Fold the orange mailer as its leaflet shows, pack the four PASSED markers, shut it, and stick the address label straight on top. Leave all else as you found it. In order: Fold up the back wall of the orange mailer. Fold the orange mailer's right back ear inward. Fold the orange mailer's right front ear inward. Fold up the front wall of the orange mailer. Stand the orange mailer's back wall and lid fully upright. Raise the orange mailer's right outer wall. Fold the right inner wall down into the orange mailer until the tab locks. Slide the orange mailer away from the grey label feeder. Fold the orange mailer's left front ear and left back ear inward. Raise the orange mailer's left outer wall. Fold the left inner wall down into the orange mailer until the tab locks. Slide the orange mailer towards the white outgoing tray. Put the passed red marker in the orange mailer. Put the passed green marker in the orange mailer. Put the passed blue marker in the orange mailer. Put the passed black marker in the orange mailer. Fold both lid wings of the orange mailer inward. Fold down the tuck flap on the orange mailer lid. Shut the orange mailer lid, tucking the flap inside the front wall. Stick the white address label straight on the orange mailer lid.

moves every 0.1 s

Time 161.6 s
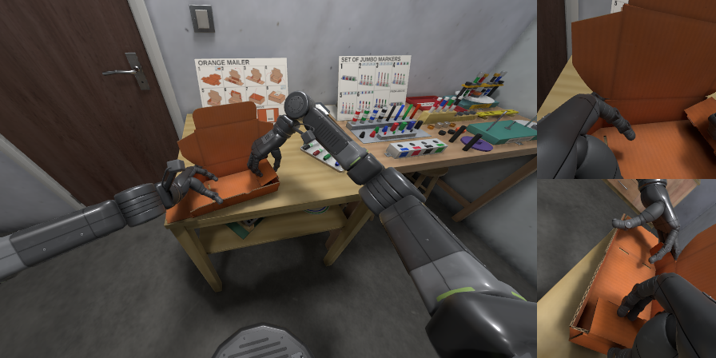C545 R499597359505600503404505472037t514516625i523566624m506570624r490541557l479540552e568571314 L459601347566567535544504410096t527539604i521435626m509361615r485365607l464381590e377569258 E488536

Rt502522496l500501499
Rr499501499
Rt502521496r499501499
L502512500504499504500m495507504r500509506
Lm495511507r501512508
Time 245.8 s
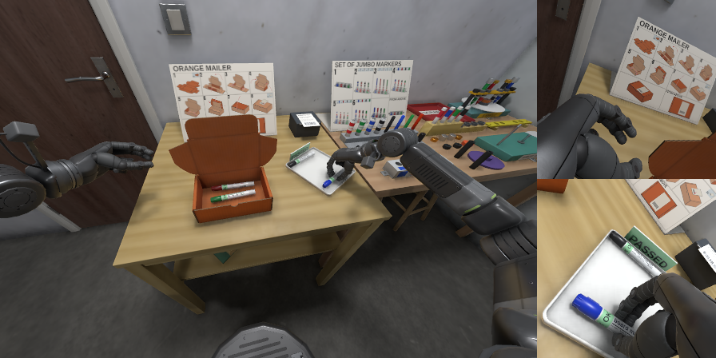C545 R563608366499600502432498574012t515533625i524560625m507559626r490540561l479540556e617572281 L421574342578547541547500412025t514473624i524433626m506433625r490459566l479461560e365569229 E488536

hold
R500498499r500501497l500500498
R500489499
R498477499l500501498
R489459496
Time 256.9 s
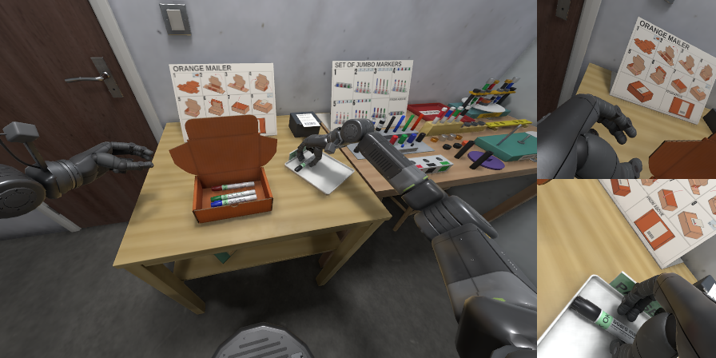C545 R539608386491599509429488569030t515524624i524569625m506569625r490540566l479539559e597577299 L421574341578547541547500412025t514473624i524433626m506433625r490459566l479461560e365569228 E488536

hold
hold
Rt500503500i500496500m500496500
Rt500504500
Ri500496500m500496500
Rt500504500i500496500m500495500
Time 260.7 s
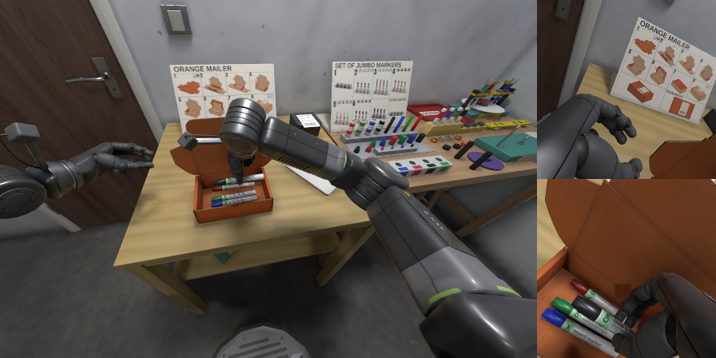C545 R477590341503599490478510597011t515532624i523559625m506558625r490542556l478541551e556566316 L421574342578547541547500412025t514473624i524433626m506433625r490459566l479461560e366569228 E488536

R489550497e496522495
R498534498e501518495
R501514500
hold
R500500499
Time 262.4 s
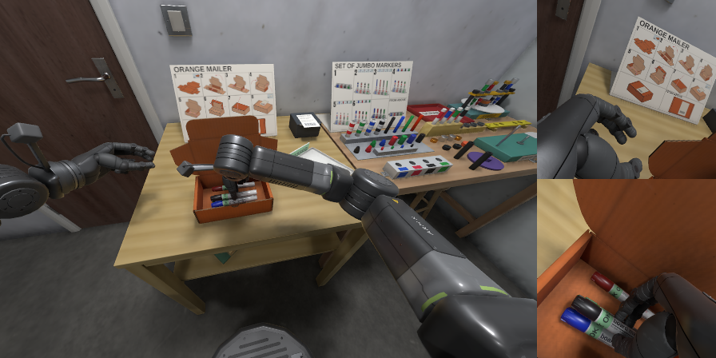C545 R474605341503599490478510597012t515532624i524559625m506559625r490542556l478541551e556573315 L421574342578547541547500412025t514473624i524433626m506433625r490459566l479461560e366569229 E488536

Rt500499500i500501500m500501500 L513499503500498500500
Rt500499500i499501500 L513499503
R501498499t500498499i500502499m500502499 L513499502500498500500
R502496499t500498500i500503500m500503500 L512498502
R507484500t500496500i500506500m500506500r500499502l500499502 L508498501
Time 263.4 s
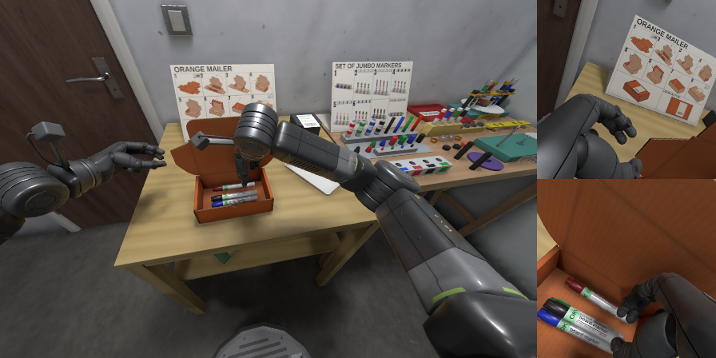C545 R486588342492599490480508598024t515527624i523566625m507567625r490540564l479538557e564567315 L428575344577547543549500413025t514473624i524433626m506433625r490459566l479461560e368572233 E488536

R562481506500507533500r500500502l501500502e589522469
R560482508500508534500r500500502e585521458
R554484513500509534500l500500501
R548485520500510533500
R544488527499510533500
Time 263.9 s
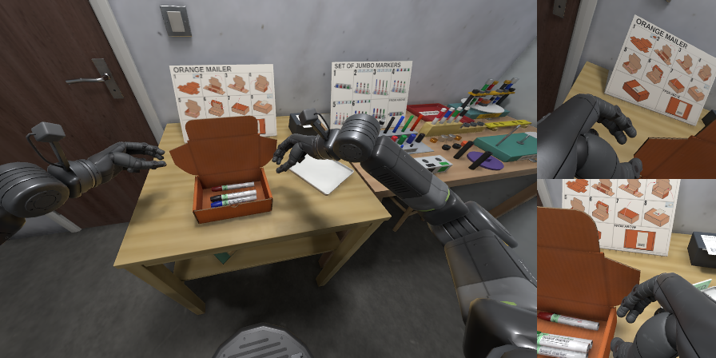C545 R510579349438578496493499600025t515527624i523566625m507567625r490540566l479539559e602577295 L428575344577547543549500413025t514473624i524433626m506433625r490459566l479461560e367572234 E488536

R539488531499510532500 L500499500
R532490530499510529500
R521491527499509525500
R499494519500505516500
R481497513500502508500
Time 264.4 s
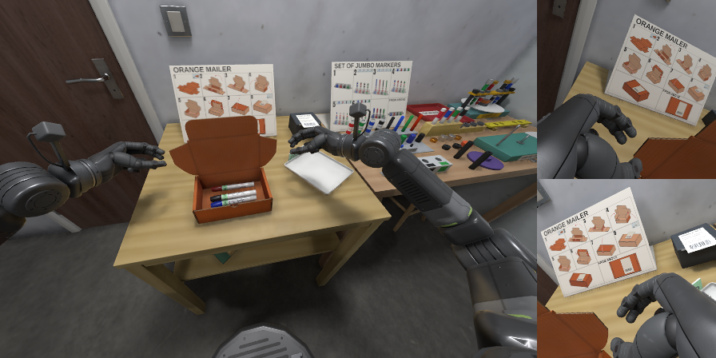C545 R518574363412548505506500600025t515527624i523566625m507567625r490540566l479539559e611582283 L427575344577547543549500413025t514473624i524433626m506433625r490459566l479461560e367572234 E488536

R480498505
R490499501
hold
hold
hold
hold
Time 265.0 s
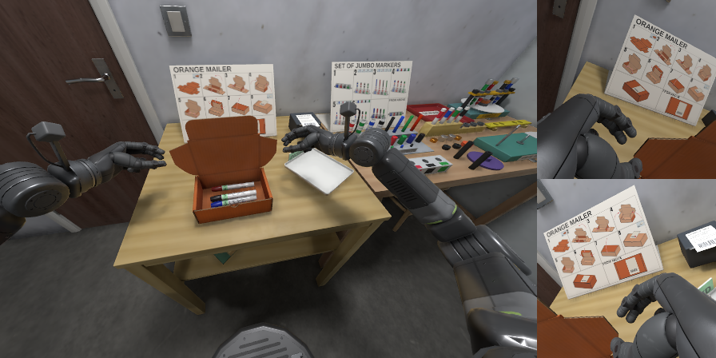C545 R514575364412547505506500600025t515527624i523566625m507567625r490540566l479539559e607585286 L428575344577547543549500413025t514473624i524433626m506433625r490459566l479461560e367572234 E488536

hold
R499499499
hold
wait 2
R490498503t500502500i500498500m500497500 L508498507t501498500i500504500m500502500
R480498506t500504500i500496500m500495500 L516498514500501500500t501496500i500506500m500504500
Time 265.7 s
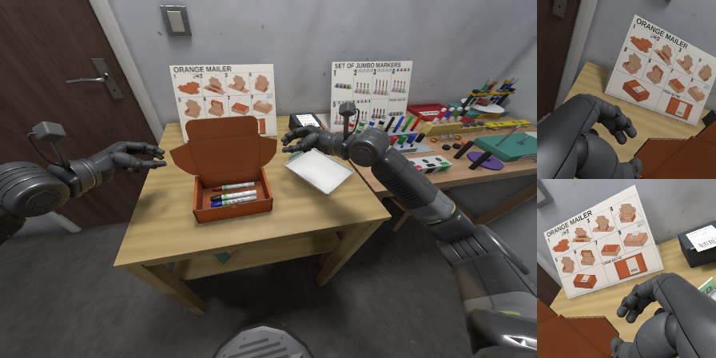C545 R513574364412547505506500600024t515527624i523566625m507566625r490540566l479539559e606585287 L428574345577547543549500413023t515472624i524434626m506434625r490459566l479461560e368573235 E488536

R473499503i501496500m500495500 L523499515t500496500i500506499m500504500
R476500498t500504500i500496500m500495500 L522499510t500496500i500506499m500505500
R485498495t500503500i500495500m500495500 L516498503t500497500i500505500m500505500
Rt500503500i500495500m500495500 Lt500497500m500505500
R500498498t500503500i500495500m500495500 Lt500496500i500504500m500505500
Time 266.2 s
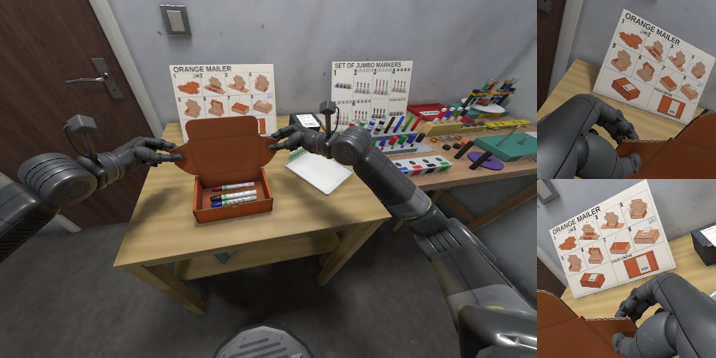C545 R504574364412547505506500600010t515533624i524558625m507558625r490540566l479539559e599588292 L437574349577547543548500413009t515467624i524443625m506441625r490459566l479461560e372576243 E488536

Rt500503500i500495500m500495500 Lt500496500i500505500m500505500
Rt500504500i500495500m500494500 Lt500496500i500505500m500505500
Ri500495500 Lt500496500i500504500m500505500
Rt500500501i500497500m500499499 Lt500494498i499503498m500503498
Rt502515495i498493497m499492495r500500499l500501499 Lt502478491i497510495m499510494r500500497l500499498
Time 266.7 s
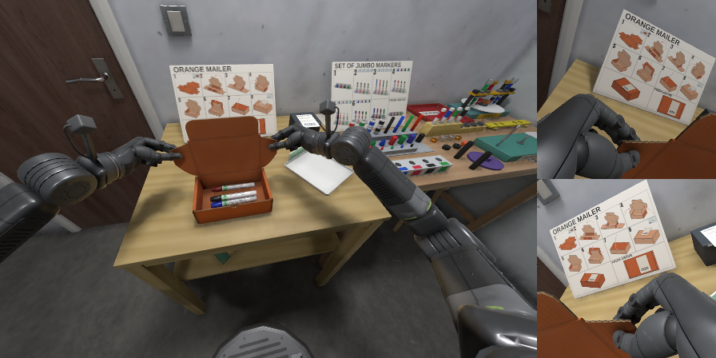C545 R504574364412547505506500600001t515535625i524551626m507553626r490540566l479539559e599588292 L437574349577547543548500413000t515463625i524449625m506446626r490459566l479461560e372576243 E488536

Rt504530486i496487493m498485491r500500497l501501498 Lt505465481i495516492m498516490l501500497
Rt506539477i495483490m498480488l501500497 Lt506462477i495519490m498519488r500500497l501500497
Ri496482490r500500497l501500497 Lt506463478i493519490m498520488r500500497l501499498
R501500495500506500500i496481490m497479487r500500497 L501499495500494500500i493520490m497520488r500500497l501500498
R502500488500517499500r500500497l500500498 L503500488500484501500r500500497l500500498
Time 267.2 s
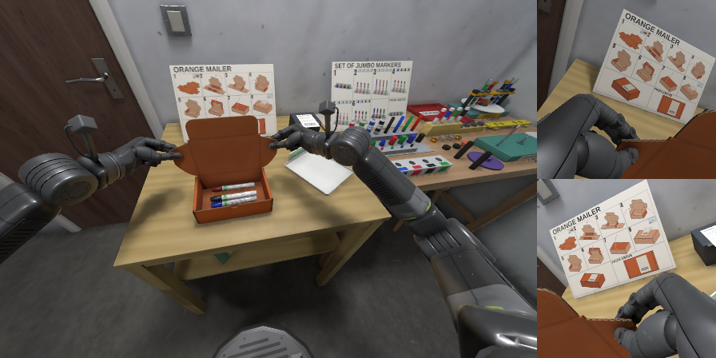C545 R503574364412547507508500600000t515540623i523550625m506552625r490540562l479539556e599588291 L437574349576547544550500414000t515460623i524449625m506447625r490459561l479460556e372577243 E488536

R501500480500527499500t505536479r500500497l500500498 L507500482500474501500r500500497l500500498
R498500478500532500500e475523503 L511500482500468500500e519523520
R495500480500531501500r500501497l500501498 L513500485500469499500r500499497l500499498
R492500484500527501500 L515500489500473499500
R490499486500521501500 L516500492500479500500
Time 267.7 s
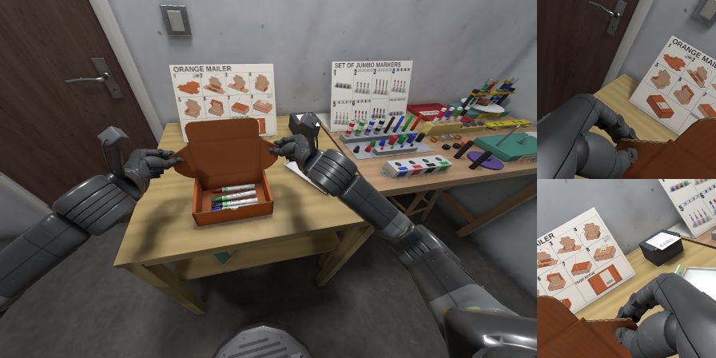C545 R504574357426547547553499585000t514540623i523551625m507553626r490541558l479540552e587598293 L440574343548547574584500446000t514459623i523449625m507446625r490459557l479460552e381586252 E488536

R488499487500516500500m497478486r499501499l500501499 L517499493500484500500t507465479m498521486r499499499l500499499
R489499489500510500500 L515499495500490500500
hold
Rr500501499l500501499 Lt506464479m499519488r500499499
hold
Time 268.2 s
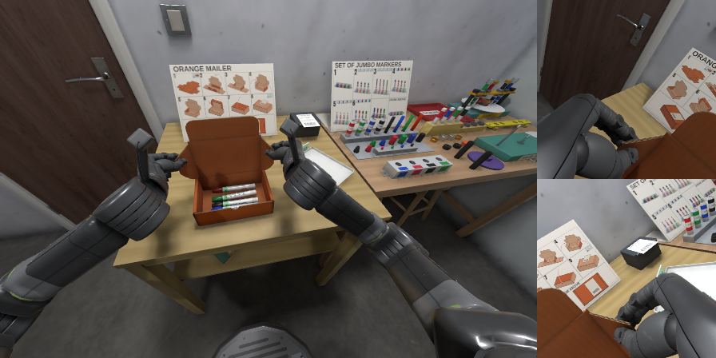C545 R502574354435547559567499574000t515539623i523551625m506551624r490542557l478542551e577600296 L443574341535547581592500461000t515459623i523448625m506448624r490458556l478459551e389590260 E488536

hold
R492500495499502500500m498481488r500501499 L511500498500497500500i494522489m499519489
R489500491499506500500 L517500496500493500500
R486500490500508500500e474500508 L520500497500491500500
R485500491500508500500 L518500499499491500500
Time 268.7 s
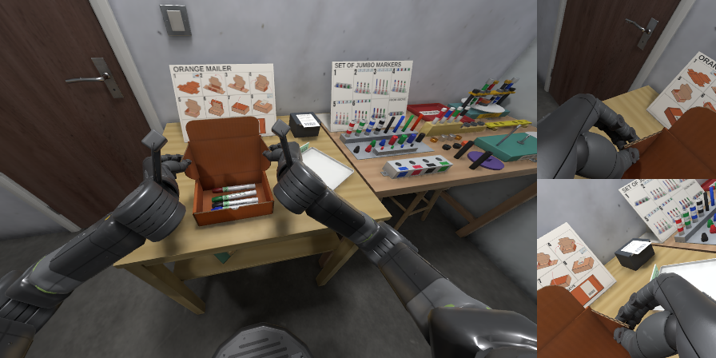C545 R500574353440547565573500568000t516539623i523552625m506550624r490543556l478542551e571601297 L446574340527546584595500470000t516460624i524448626m506449624r490457556l478458551e395591265 E488536

R484500493500507500500 L518500500499492500500i493523488m498517490e524498521
R484500494499506500500 L517500501500494500500
R486500495 L515500501500498500500
Rt505538478 Lt504462477i493522488m498518489
R490500496500496501500
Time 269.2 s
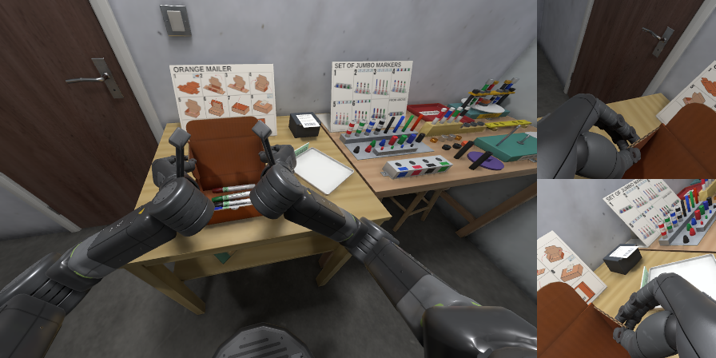C545 R498574352449547572581499558000t517539623i523553625m506552625r490543556l478542551e563600300 L448574340515547587599500483000t518461624i525446626m507448624r490457556l478458551e403591272 E488536

hold
hold
R495500498499493500500t501521491i498489495m499489494 L501499501500510500500t501479491i496512495m500510495
R499500499499491500500t499500500i500499500m500499500 L493499500500516500500t499500500i500501500m501500500
R503500500500491500500t500499500i500501500m500501500 L488500500500518499500t500501500i500499500m500499500
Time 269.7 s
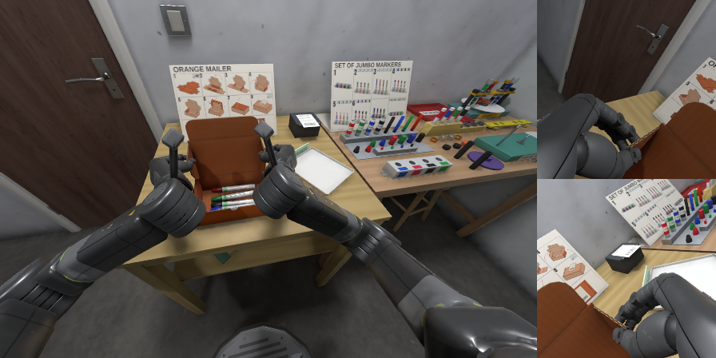C545 R498574351446547570579499562000t517538624i523554626m506552625r490543556l478542551e565600299 L447574341522547586597501475000t518461624i525445626m507448625r490457556l478458551e398591268 E488536

R506500500500491500500t500499500i500501500m500502500 L488499501500516499500t500501500i500499500m499498500
R509501503500490500500t500499500i500502500m500503500 L488499502500515500500t500501500i500498500m500498500
R510500506500488500500t500498500i500502500m500503500 L488499500500513500500t500503500i500498500m500497500
R511500507500487500500t499492500i500510499m500511500r500499504l500498503e533495492 L485499492500511500500t499508500i499491499m500490500r500500503l500501502e471491471
R513498505500488501500t499487500i500514499m500518499l500499503e534493492 L483499483500507500500t498513500i499487499m499483500r500501503l501503503e472490469
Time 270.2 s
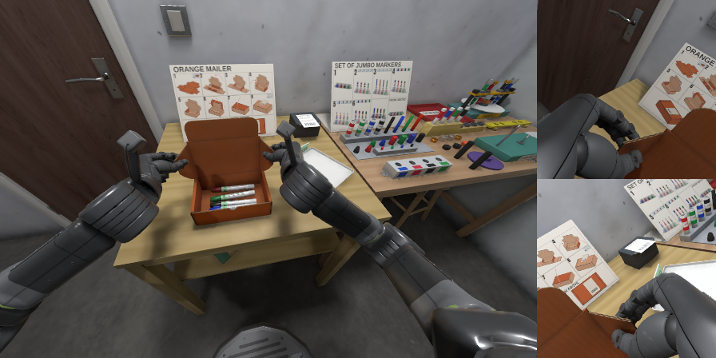C545 R501574353435547559567499574009t517534624i523559626m506558625r490543557l478541551e577600295 L441574340542547578588500453009t518466624i525441626m506442625r490457557l478459552e385589255 E488536

R518498498500490500500t499487501i500513500m500515500r500498507l501498506 L481499478500506500500t498513500i499487499m500485500r500502507l501502505
R523498492500493500500m500507500l501500503 L482499479500504502500t498508500m500492500
R527499488500494500500i501503500m500501501r500501503l500500503 L485497489499500512500r500500504
R526499490501496499500r500500502l500500502 L489497501498496522500r500500502l500500502
R519499498504500490500r500500502 L492497509498493529500r500500502
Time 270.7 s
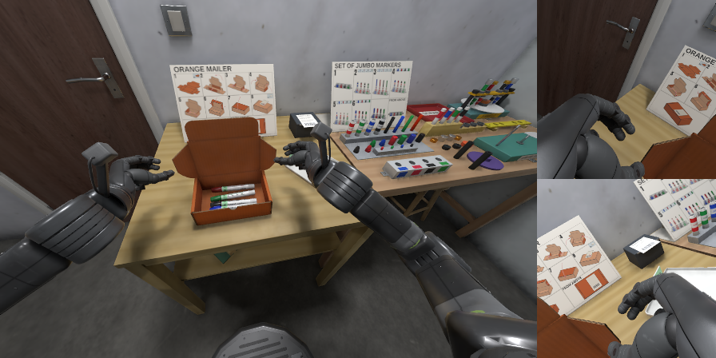C545 R512574350428547550557499582035t515521625i524572625m506572625r490541564l478540557e595598288 L433574334537554576586512450035t515478624i524428625m506428625r490459564l479461557e377584247 E488536

R510498507508504479500 L492499510498492530500l500500502e509491525
R504497511510507473500r500499501l501500501 L491499510498492530500e509490524
R503497512511508472500r500499501 L491498510499492528500e508490521
R503498511511508472500l500499501 L496498513499495519500r500501501
R503498511510508473500l500499501e489488516 L501498515
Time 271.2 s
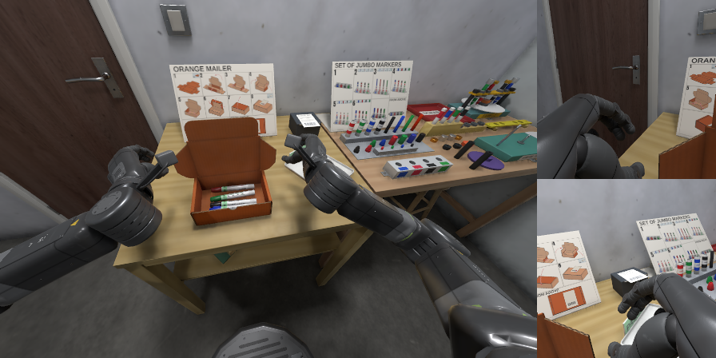C545 R517574356457562565557463573035t515521625i524572625m506572626r490540566l479540559e592592294 L428574339499564577577549459035t515478624i524428625m506428625r490460566l478461559e381580257 E488536

R498499513507505482500e488491514 L503499511
R492499514e489496510
R493499509
R497498503
hold
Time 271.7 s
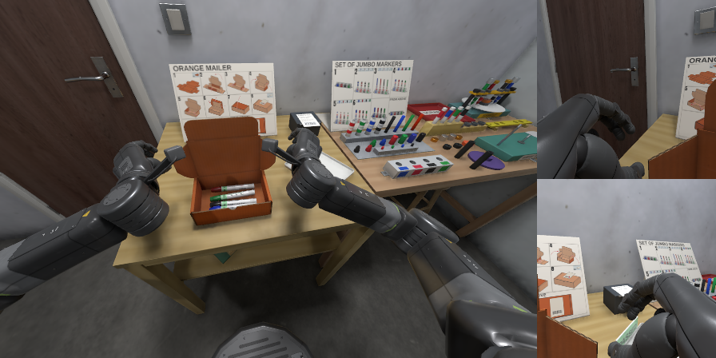C545 R515574361470564571553450568035t515521625i524572625m506572626r490540566l479539560e588589298 L428574342498565576576550459035t515478624i524428625m506428625r490460566l478461559e383580259 E488536

hold
hold
R491499495500501500500 L506499501
R482499491 L512499501500501500500
R480499488500501500500 L516499499
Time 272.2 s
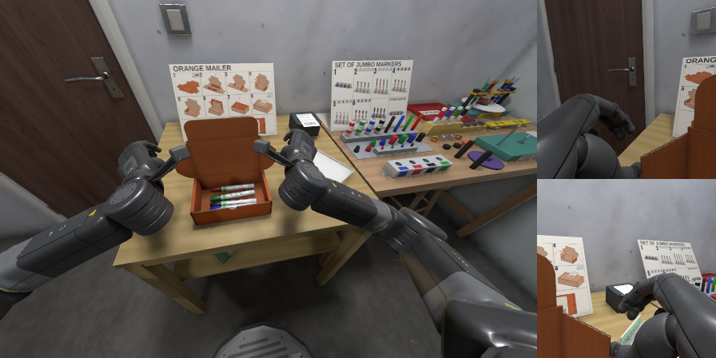C545 R511574359471564571554450568035t515521625i524572625m506572626r490540566l479539560e583590300 L431574343499565576576550459035t515478624i524428625m506428625r490460566l478461559e384580261 E488536

R485499487 L516499495
R487499487 L518499493
R487499488499499500500t500500499 L518499494500501499500
R487499492497493502500e496498502 L516499498498507497500t500501500e502499502
R487499496494487504500e507497499 L513499502496513494500t501502501e493496493
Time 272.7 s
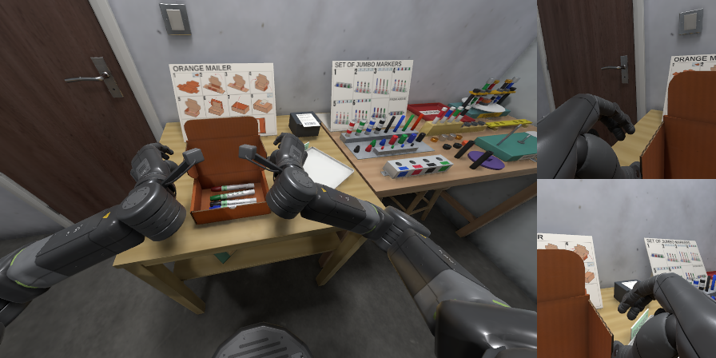C545 R504574354468565569552451570034t514523624i524572625m506572626r490540566l479539560e577592302 L439574341503565576576548456034t514477624i524428625m506428625r490460566l478461559e388582264 E488536

R491499501491483505500e518496495 L507499505495517492500e484493484
R494500504490479506500e525495492 L504500506493521491500
R496501508487473508500e535491489 L501501509491527488500
R496501510484467510500t502498501e539486487 L500501511489533485500
R495500510483466510500t503498501 L501501511489534484500t502502500
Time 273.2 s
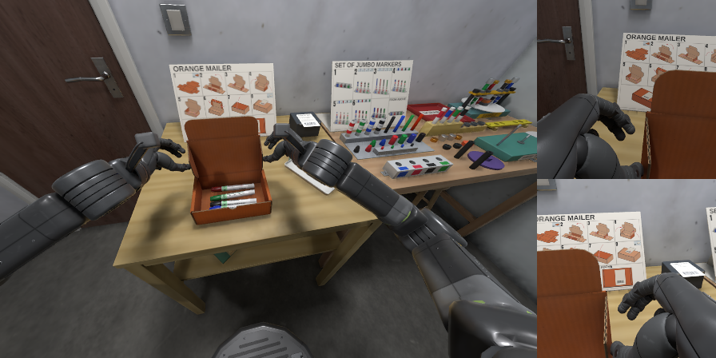C545 R499576357436571530517476595034t513522624i524572625m506572626r490540566l479539560e590588298 L443576345548571552553524419035t514478625i524428625m506428625r490460566l478461559e377577253 E488536

R494500508484468510500t503498501e517491494 L502501509490532484500
R493501507485470510500t504498501e497505499 L504501509490531485500t503502500e495494496
R492502507485470510500e484511504 L503500510490530485500e508509509
R492503506486471509500e479507509 L505500509491528486500e517518519
R494500503491481506500t503500500e486501508 L505501504495519491500
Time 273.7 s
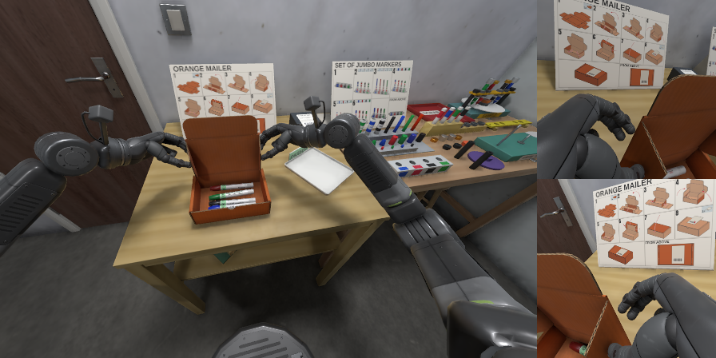C545 R496576359424562480474498596036t515520625i524572625m506572626r490540566l479539560e590588298 L445576348578562512514502401037t514480624i524428625m506428625r490460566l478461559e377576252 E488536

L504499500498509496500t504500500
R499498496500499501500t503501500 Lt504499500
hold
R500500498500500500500t503502500 Lt503498500
hold
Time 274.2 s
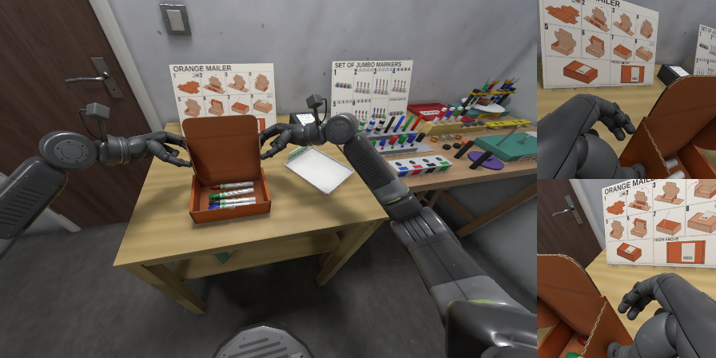C545 R496576358424559473466500594036t515521625i524572625m506572626r490540566l479539560e588588299 L446576348581559505506500400037t515479624i524428625m506428625r490460566l478461559e378578254 E488536

hold
Lt502498500
R499498498t501504499i500498500m500497499 Lt501497500i500501500m500501500
R495497496501503498500t500506500i500496501m500494500 L505497500500499501500t500495500i500504500m500504500
R490496494501506497500i500496500 L510496502500498503500t500495500
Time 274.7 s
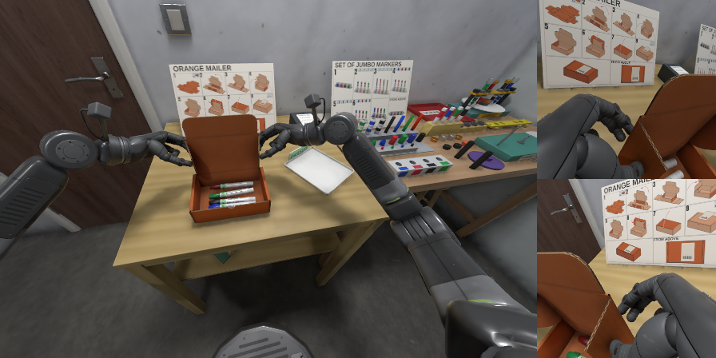C545 R494576358424560475468500595028t514525624i524569626m506568625r490540566l479539560e588588299 L447576348580560505506500400031t514476624i524430625m506430625r490460566l478461559e378577254 E488536

R487496495501507497500t501504500i500494500m500495500 L514496503500497503500t501495500i500504500m500504500
R487498497500506499500t502505500i500494500m500495500 L513498504500495502500t502496500i500504500m500504500
R488499499500506500500t502501500i500495500m500495500 L512498504500495501500t502501500i500499500m500504500
R488498500500506500500t502506499i499497499m500498499 L512499504500495500500m500504500
R489498500501505500500t502509498r500500499l500500499 L510499504500495500500t502493499i499502500m500502500
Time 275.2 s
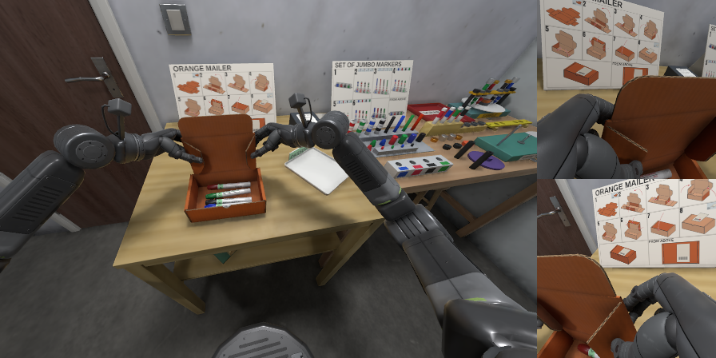C545 R488575357423562483478500598021t513527624i523563625m506563625r490540566l479539560e585588301 L452575351578562511514500401027t514475624i524431625m506435625r490460566l478461559e380577258 E488536

R490499500501505500500t502511498i499496499m500497499r500501498l500500498 L509499503501495500500t503475492i499512497m500508496r500499498l501500498
R493499500t503508498m500496499 L508498503501496500500t505462484i498519494m500515493r500500497
R494499501i500496499m500495499r500500498 L506499503t505465482i498518493m499518491r500500497l501499497
R497499502t502505499i500496499m500496499r500500498l501501499 L503499503t503476488i497518493m499518491r500500497
R498499501t501505499i500496499m500496498l501501498 L501499502l500500498
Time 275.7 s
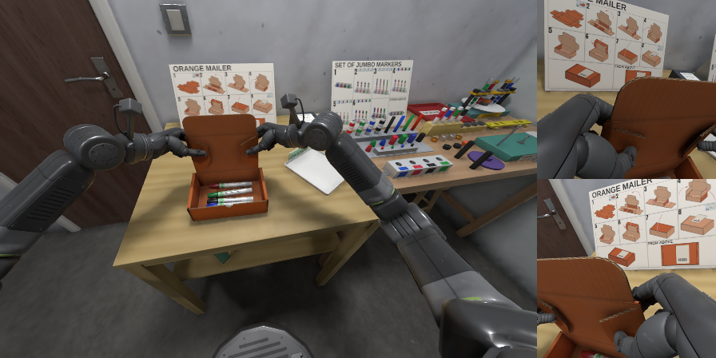C545 R486576359423562486482500598009t514535623i523559624m506559624r490541563l479540557e583588302 L454575353578561515518500402003t515458620i523441624m506440623r490460562l479460556e382577260 E488536

Rt501506499i500496499m500496499 Lt503475487i497518493m499518491r500500497l500500498
Rt501507498i500496499m500496499r500500499 L501499499r500500497l500500498
Rt501508498i499496499m499496499 Ll500499498
Rt501508498i499495499m499495499r500501498l500500499 Lt505473486r500499497l500499498
Rt501509497i499494498m500495498
Rt501511496i499493498m500493497l500500499
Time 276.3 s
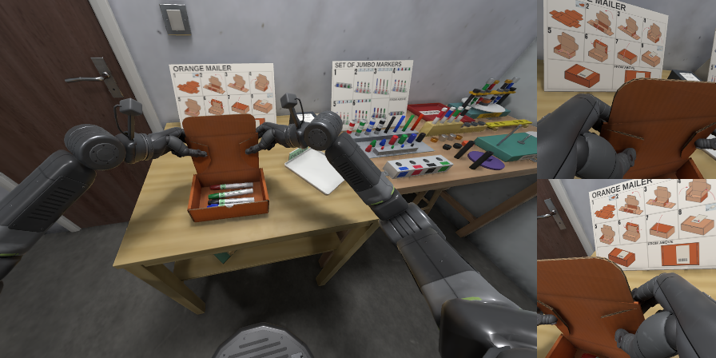C545 R485576359423562486482500598003t514538623i523557624m506556624r490541560l479540555e582588302 L454575353578561514518501402002t513459621i521442624m500442623r490459557l478459552e382577260 E488536

Rt501512496i499493498r500500499l500501499 Lt504473486r500499499l500499499
R500498499t501513496i499492498m499493497r500500499l500501499
Rt502515495i499492497m499492497r500501498
Rt502516494i499491497l500500499 Lt504474486r499499499
Rt502518493i498490496m500490496
Rt502519492i498489496m500490495l500500499
Rt502520492m500489495r499500499 Lt503474487i500517492m505517490
Rt502522491i498489495l500500499 Lt501485494i500510496m504512494
Lt500499500i499501500m501501500
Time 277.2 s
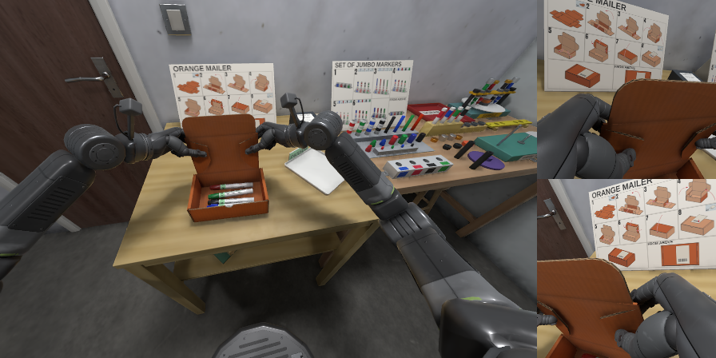C545 R485575359423562486482500598002t514538623i523555625m507555624r490542558l478541553e582588302 L454575353578561515518501402003t513460621i523442624m500442623r490457556l478458551e382577260 E488536

Rt502524490i498488495m498488494 Lt500501500i498499500m500499500
Rt502525489r500501499l501501499 Li499498500m499499500
Rt503526488m499487493 Lt500501499i499498499m499498499
Ri497487495 L500499499t501502500i500497500m499498500
Rr500500499l500500499 Lt501506500i500496500m500496500r500501501l500501501
